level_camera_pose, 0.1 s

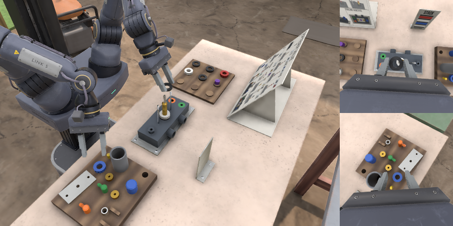R -226 681 463, 5 86 -50, -100 0 -9, 48. L -4 615 706, 42 87 -27, -54 0 -84, 39. Base. Camera 806, 1 73 68, 100 -1 0
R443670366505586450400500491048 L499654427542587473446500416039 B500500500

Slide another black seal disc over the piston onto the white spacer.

L498653421542587473446500416028
